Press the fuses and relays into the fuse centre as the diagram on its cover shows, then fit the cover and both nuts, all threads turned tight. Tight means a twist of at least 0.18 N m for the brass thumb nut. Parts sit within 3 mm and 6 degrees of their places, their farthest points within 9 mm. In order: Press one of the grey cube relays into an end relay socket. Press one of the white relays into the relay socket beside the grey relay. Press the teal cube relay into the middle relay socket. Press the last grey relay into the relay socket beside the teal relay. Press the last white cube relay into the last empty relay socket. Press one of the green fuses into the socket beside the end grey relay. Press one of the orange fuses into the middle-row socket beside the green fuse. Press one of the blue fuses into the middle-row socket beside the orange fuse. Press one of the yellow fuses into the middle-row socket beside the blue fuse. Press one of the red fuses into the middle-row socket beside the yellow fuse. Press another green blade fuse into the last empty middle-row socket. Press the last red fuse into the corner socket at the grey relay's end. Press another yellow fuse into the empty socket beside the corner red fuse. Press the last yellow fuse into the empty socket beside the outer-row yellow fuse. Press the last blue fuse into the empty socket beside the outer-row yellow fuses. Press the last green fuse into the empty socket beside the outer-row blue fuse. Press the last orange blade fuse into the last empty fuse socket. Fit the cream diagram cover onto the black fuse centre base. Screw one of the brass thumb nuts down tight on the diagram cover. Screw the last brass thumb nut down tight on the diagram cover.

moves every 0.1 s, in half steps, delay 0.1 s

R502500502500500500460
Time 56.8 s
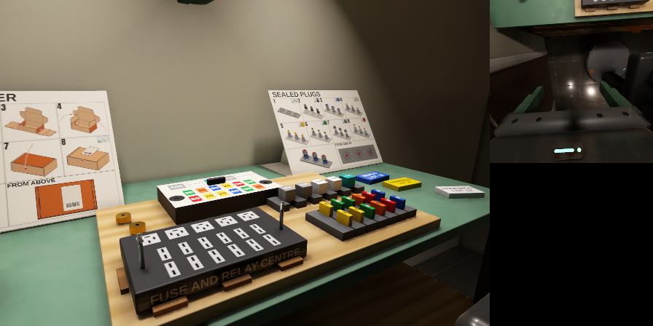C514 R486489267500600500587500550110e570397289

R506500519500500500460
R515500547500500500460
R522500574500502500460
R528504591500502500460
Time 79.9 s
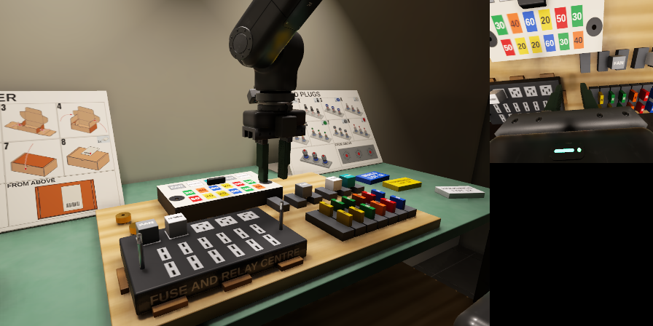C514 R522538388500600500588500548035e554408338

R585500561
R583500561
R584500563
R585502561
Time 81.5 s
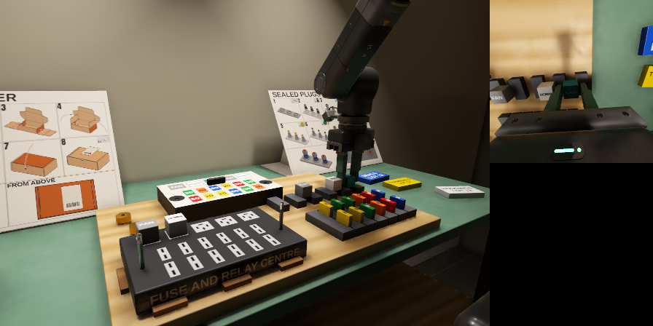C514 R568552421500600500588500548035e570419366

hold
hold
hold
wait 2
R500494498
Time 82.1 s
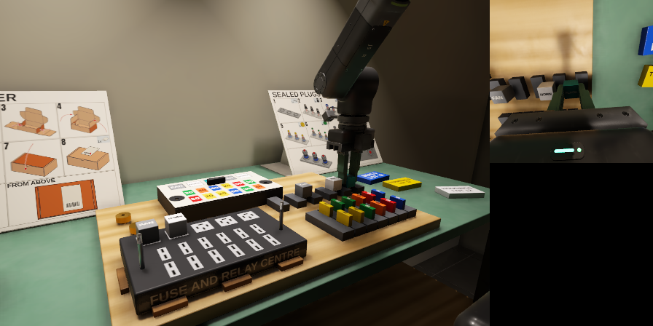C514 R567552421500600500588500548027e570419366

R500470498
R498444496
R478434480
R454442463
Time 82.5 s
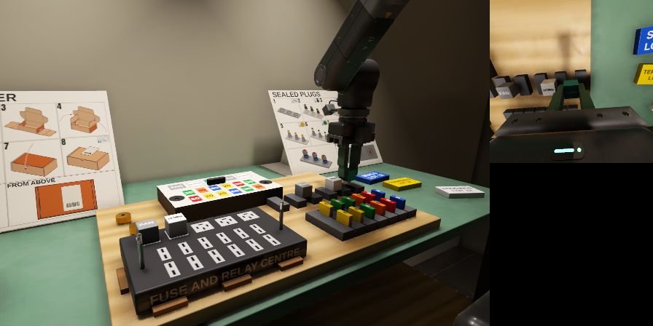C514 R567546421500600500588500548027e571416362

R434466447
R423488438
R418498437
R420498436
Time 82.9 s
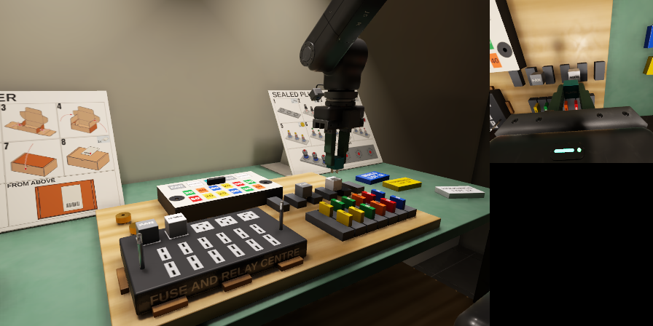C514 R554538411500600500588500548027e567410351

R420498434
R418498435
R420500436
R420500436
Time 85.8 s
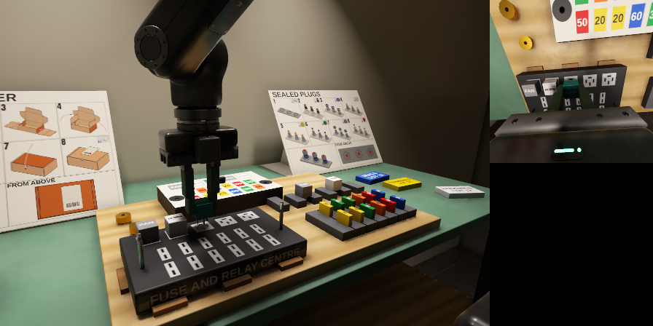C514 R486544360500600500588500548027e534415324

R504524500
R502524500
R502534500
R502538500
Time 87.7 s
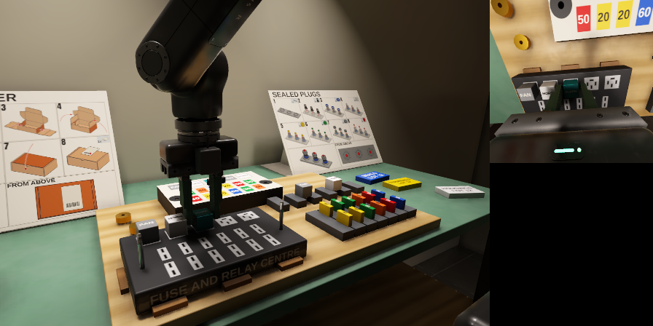C514 R486546360500600500588500548035e532416325

R544452537
R567468559
R578486568
R580496570
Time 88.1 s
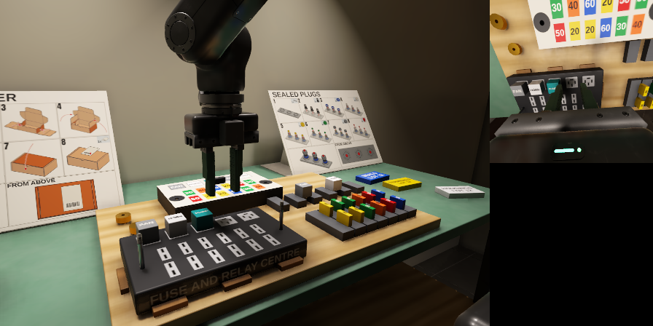C514 R496538369499600500588501548035e541411326

R580500570
R580500570
R580500570
R580502571
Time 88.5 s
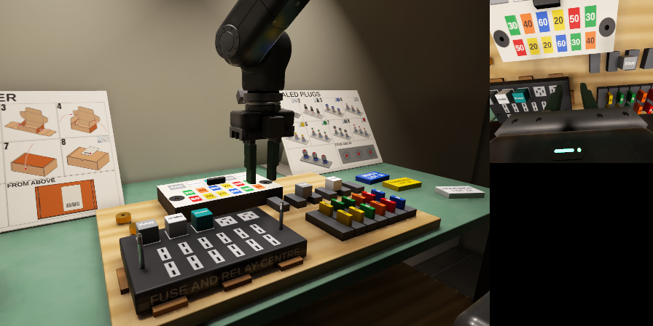C514 R514538384499600499588501548035e549409334

R580506571
R578514568
R576526566
R560538552
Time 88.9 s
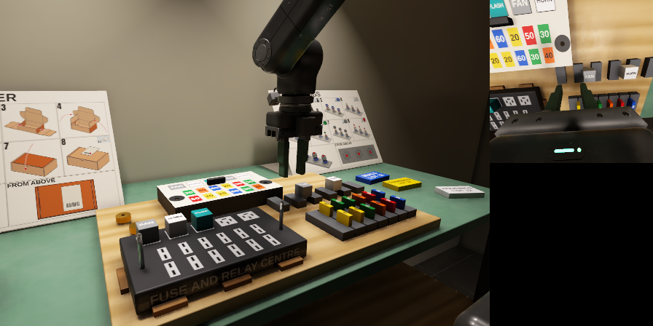C514 R531541399499600500588501548035e555410344

R533548526
R511546507
R504532500
R502516498
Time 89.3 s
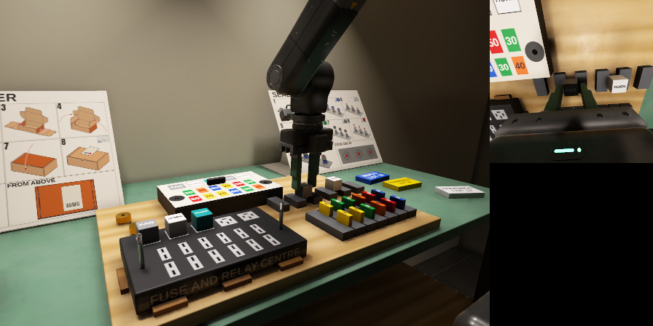C514 R537550405500600500588500548035e555416354

hold
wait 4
R500498498
hold
hold
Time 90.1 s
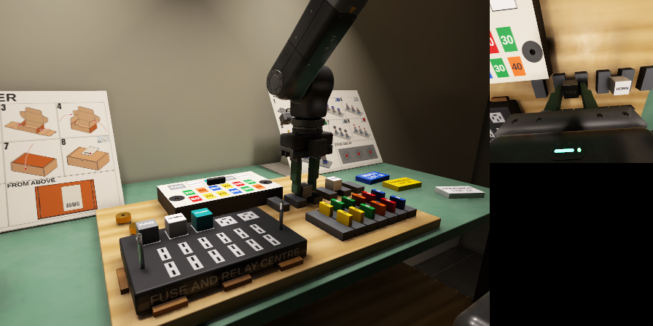C514 R537552405500600500588500548035e554417355

R500500498
hold
R500498498500500500465
hold
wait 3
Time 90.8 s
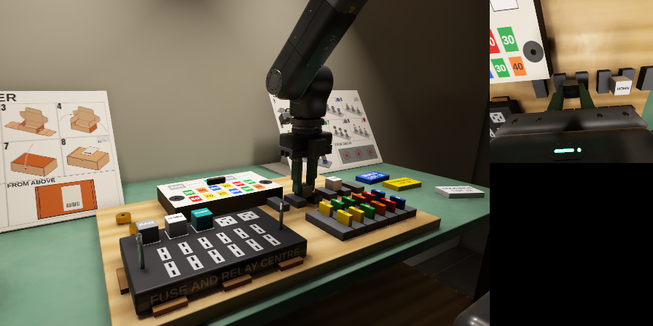C514 R537552405500600500588500548027e554417354

hold
R502494498
R502470498
R497448494
R475450473
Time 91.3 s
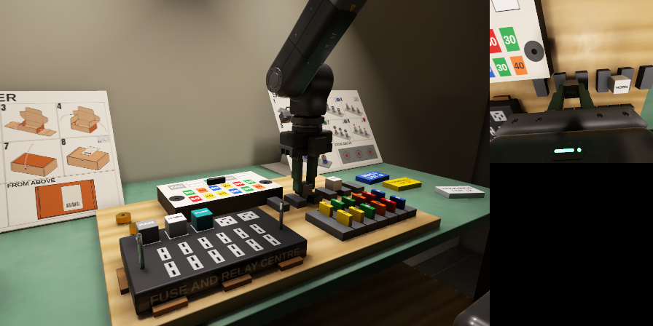C514 R537549405500600500588500548027e555415353

R448468447
R434484433
R432492431
R432494433
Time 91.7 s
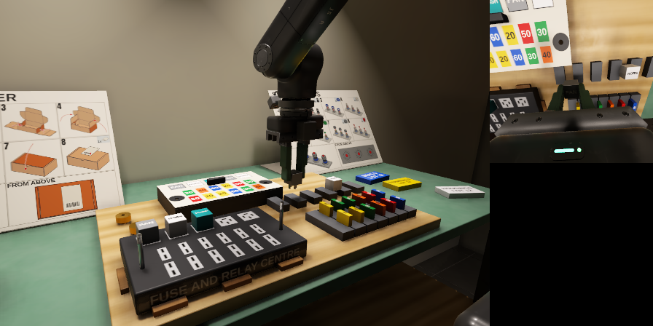C514 R528542395500600500588500548027e553411343

R432496431
R432496431
R432498431
R432498431
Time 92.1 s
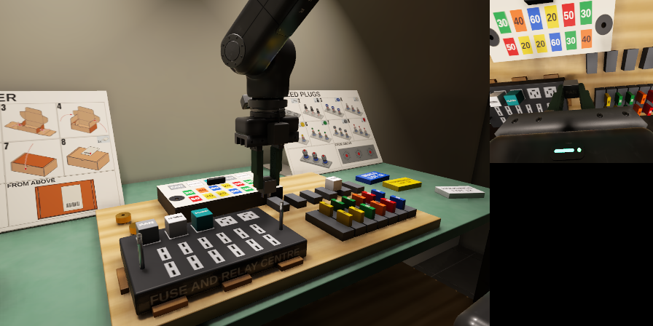C514 R512541381500600500588500548027e547410335

R436500433
R448502445
R461506460
R480508480
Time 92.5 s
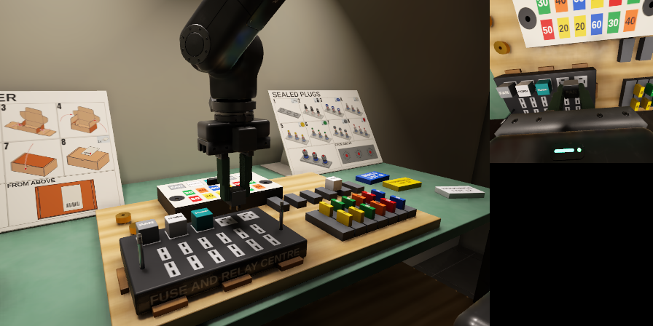C514 R498541367500600500588500548027e541411327

R495510494
R504506500
R504502500
hold
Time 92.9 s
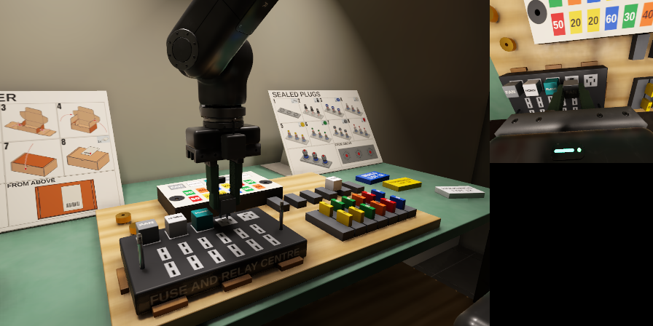C514 R495543365500600500588500548027e539412326

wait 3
R504498502
hold
R504498500
hold
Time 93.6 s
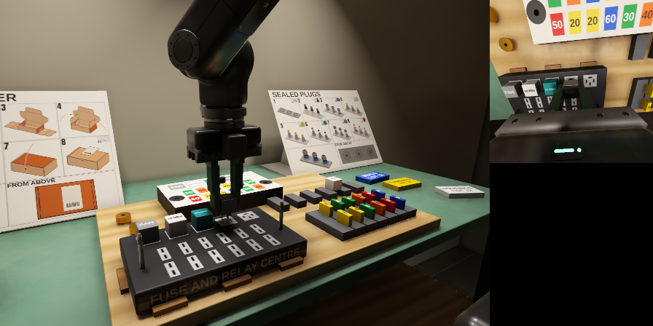C514 R496543365500600500588500548027e539412327

hold
R502508500
R502518500
R502524500
R502524500
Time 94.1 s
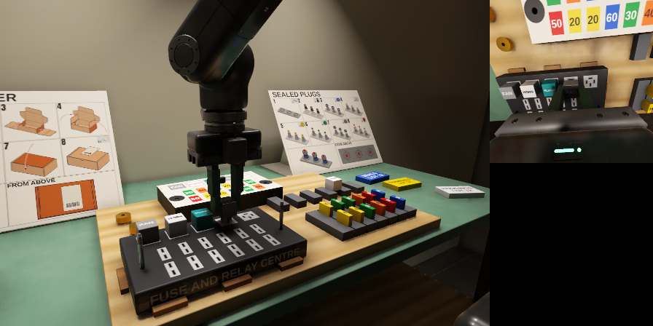C514 R496546365500600500588500548027e537413327

R502534500
R502540500
R502520500
R502504500
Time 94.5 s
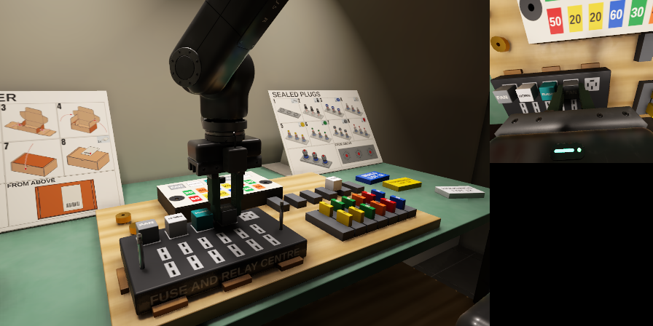C514 R496548365500600500588500548027e535415328

R502500500
hold
hold
R502500500500500500510
R502500500500500500508
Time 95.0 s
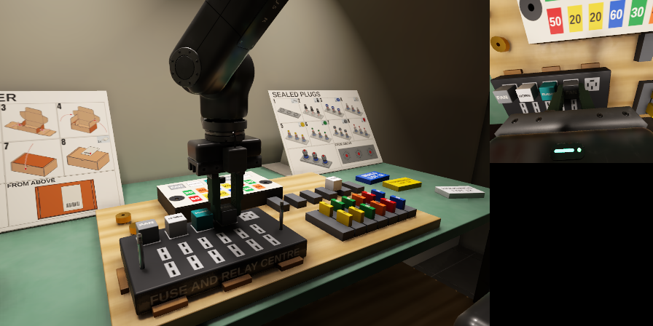C514 R496548365500600500588500548027e536415328

hold
hold
hold
hold
R502484500
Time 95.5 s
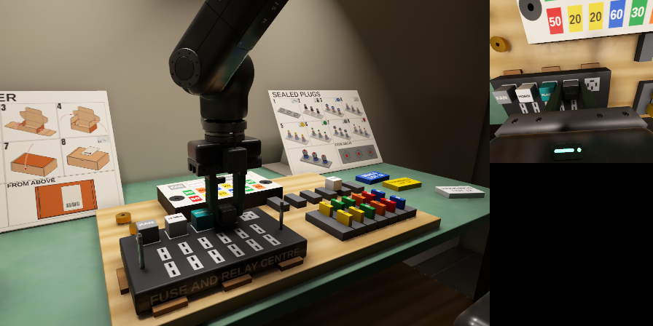C514 R496549365500600500588500548035e535415328

R502462500
R519454512
R548464535
R571480556
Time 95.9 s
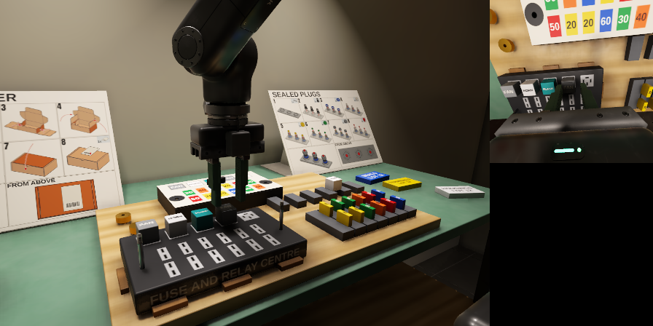C514 R498542367500600500588500548035e540411327

R580490566
R584496567
R582498567
R582500567
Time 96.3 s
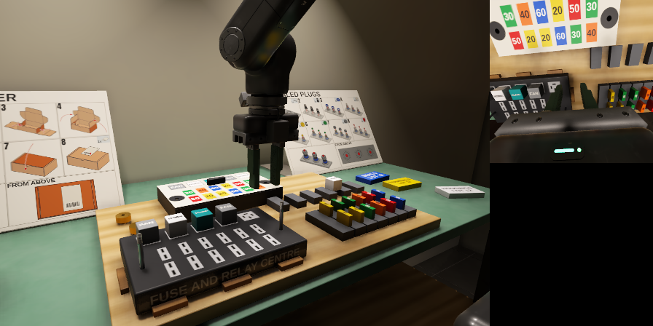C514 R515540381499600500588501548035e549409333

R584500567
R584500567
R582500565
R582502565
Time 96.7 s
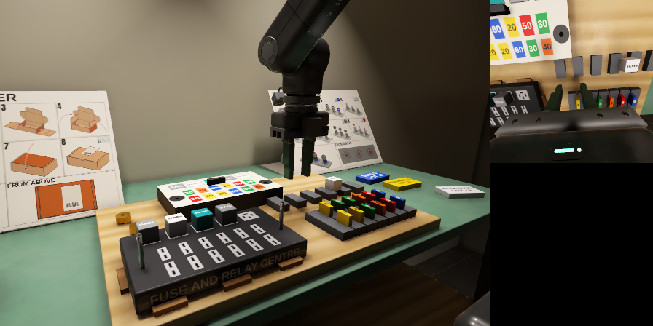C514 R533540396499600500588501548035e556409342

R582504567
R580510568
R580518564
R564530549
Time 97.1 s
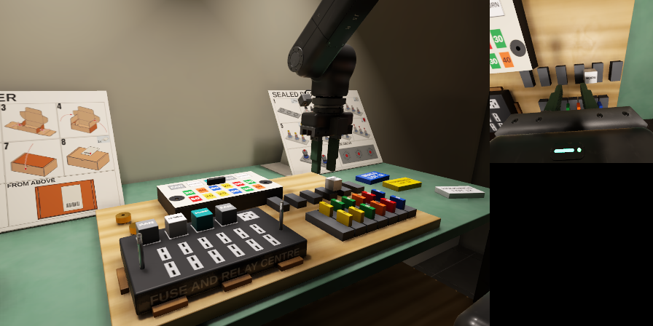C514 R551542410499600500588501548035e564411351

R535544526
R511544509
R502530500
R502516498
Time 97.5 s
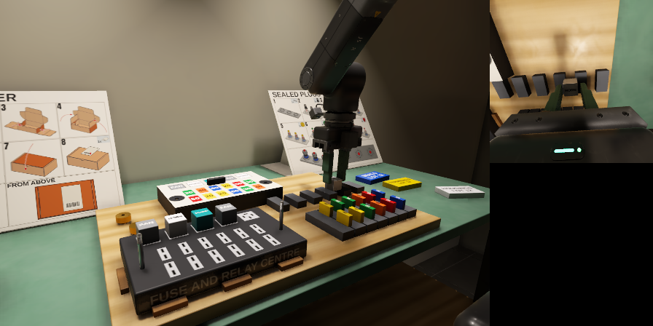C514 R558550416499600500588501548035e565417361

hold
R500500498
hold
hold
hold
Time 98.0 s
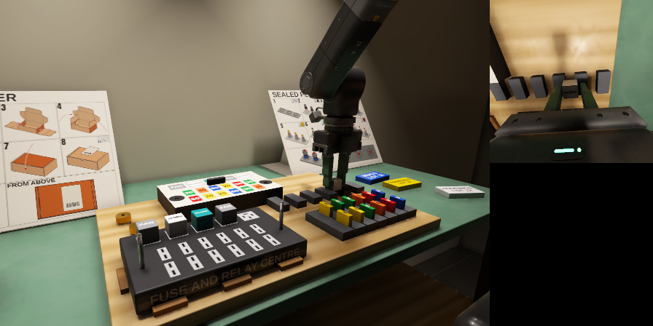C514 R558552416500600500588500548035e565418362

hold
R498498498
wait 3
R500500498500500500465
hold
hold
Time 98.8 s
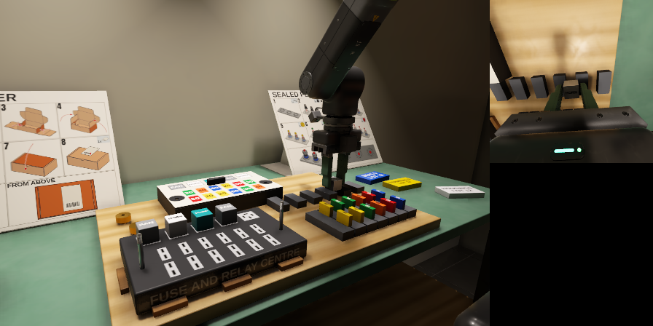C514 R557552416500600500588500548035e564418362

R502498498
hold
hold
R500482498
R500456498
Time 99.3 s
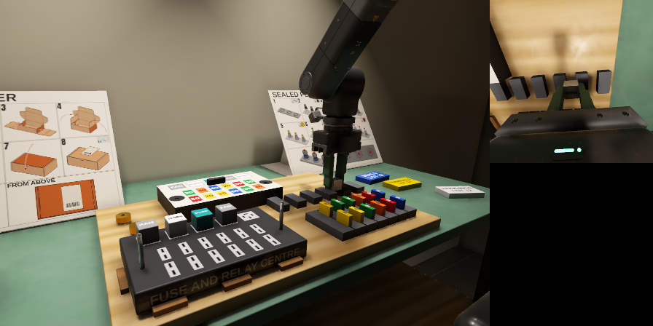C514 R557552416500600500588500548027e564418362

R484446484
R457458459
R435476441
R426488436
